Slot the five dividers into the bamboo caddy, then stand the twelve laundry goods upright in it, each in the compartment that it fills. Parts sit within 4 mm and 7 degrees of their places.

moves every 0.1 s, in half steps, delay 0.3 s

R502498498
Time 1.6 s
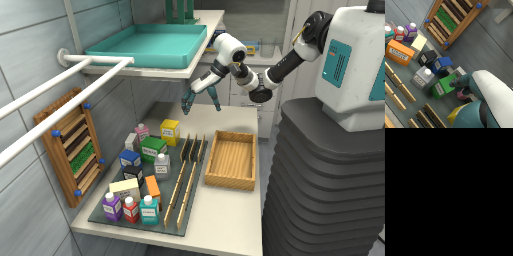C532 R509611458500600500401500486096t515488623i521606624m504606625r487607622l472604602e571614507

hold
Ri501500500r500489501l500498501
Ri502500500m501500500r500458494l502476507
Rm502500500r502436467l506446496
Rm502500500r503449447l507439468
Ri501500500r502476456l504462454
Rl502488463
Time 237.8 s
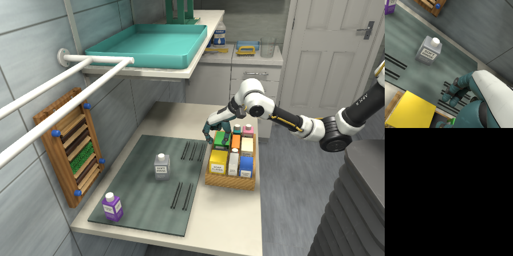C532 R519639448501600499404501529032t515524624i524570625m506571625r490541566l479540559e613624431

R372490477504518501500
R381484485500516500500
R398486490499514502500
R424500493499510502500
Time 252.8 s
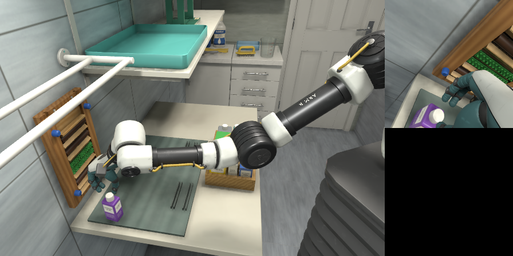C532 R436641393501600500406500534032t514523624i524570625m506570625r490540566l478539560e539599388

R504504500
R506512501498498501500
R506524501
R503528501
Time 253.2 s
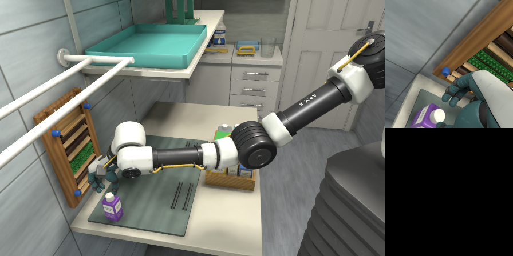C532 R436641393500600500406500534032t514523624i524570625m506570625r490540566l478539560e539599388

R502526499t501505500i500495500m500495500
R503518498
R503508498i500495500m500495500
Rt500504500i500495500m500495500
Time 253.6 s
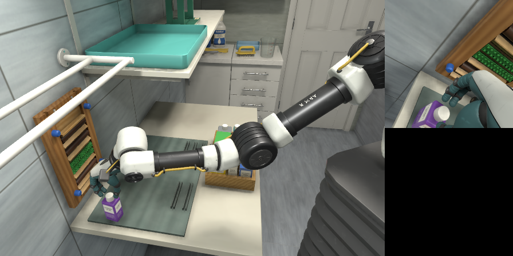C532 R436647393500600500406500533032t514523624i524570625m506570625r490540566l478539560e540600389

Ri500495500m500495500
Rt500504500i500495500m500495500
Rt500501500i500499500m500499500
Rt500508498i499497499m500497498r500500499l501500499
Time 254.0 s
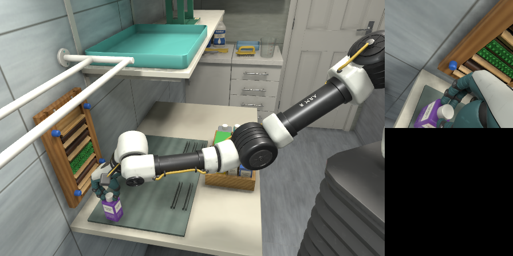C532 R436649393500600500406500533020t515529624i524563625m506564626r490540566l478539560e540600388

Rt501515496i499495498m500495497r500500497l501500497
R503494501t502518494i498492497m499492496
R503482501r500500497l501500497
R504464500i498491498m499491497r500500497l501501497
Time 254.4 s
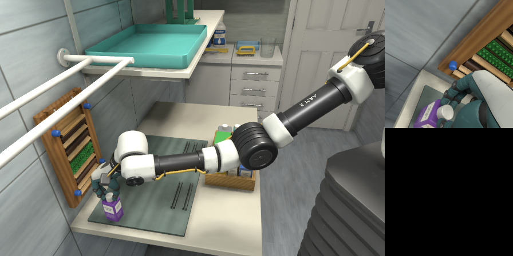C532 R436649393500600500406500533018t515529624i524562626m506562625r490540565l479539559e540600388

R514436500501496502500t501516495i499491497m500491497
R528418504501494502500r500500497l500500498
R551414510503490501500r500500497l500500498
R573424516504486500500
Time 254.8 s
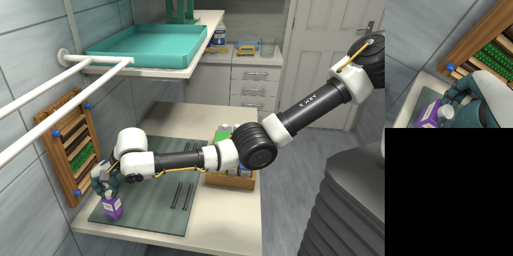C532 R436645393500600500406500533016t516531624i523562626m505562625r490540561l479539555e540600389

R592432518506482501500
R604434523507478503500r500501498l500501498
R612434524509478504500
R612436524512476504500
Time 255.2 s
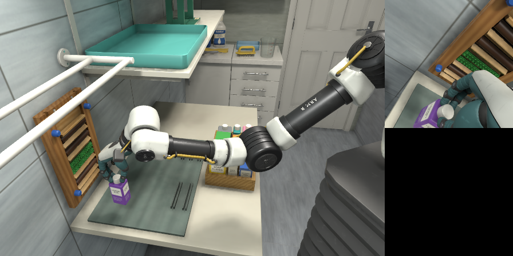C532 R446631396499600502404498526016t515531624i524561625m506562626r490540558l479540553e546607394

R604442520513478506500r499502499l500501499
R581454516510482505500
R556468510507488503500
R526482505
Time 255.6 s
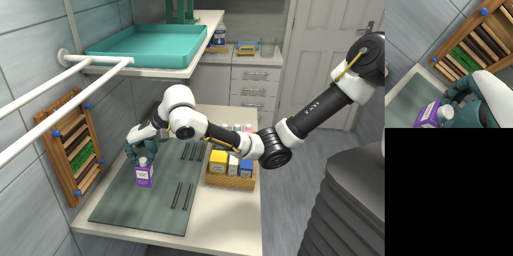C532 R467619401494600508401493512016t515531624i524561625m506562626r491541557l479541551e557616405

R509492499
hold
hold
hold
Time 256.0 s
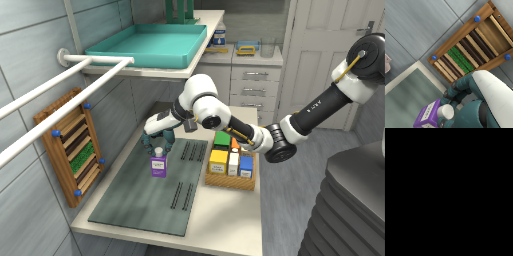C532 R476614403491599511401491504016t515531624i524561625m506562626r490542556l478541551e564618414

hold
R503496498501500502500 B498500498
B489500490
B475501476
B459502460
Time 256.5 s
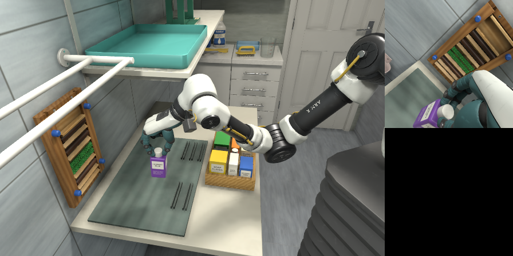C532 R476614403492599511400491504016t515531624i524561625m506562626r490542556l478541551e564618414

B447503449
B440503443
R507494500 B440503443
B446503447
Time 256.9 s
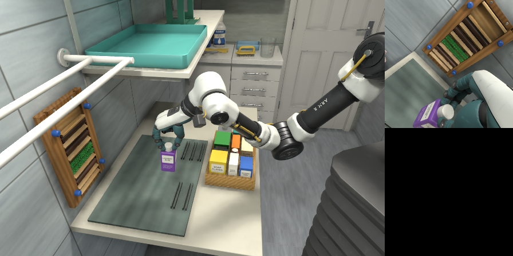C532 R486615414493599512401491510016t515531624i524561625m506562626r490542556l478541551e577618421

B457503457
B472502471
B488501487
hold
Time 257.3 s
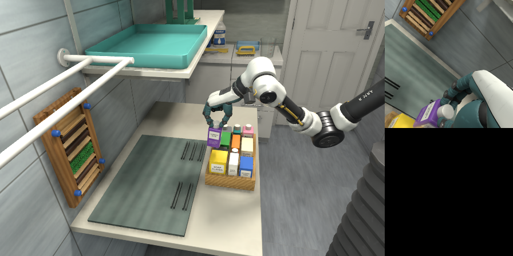C532 R524614441493599513404490526016t515531624i524561625m506562626r490542556l478541551e611618432

hold
hold
hold
hold
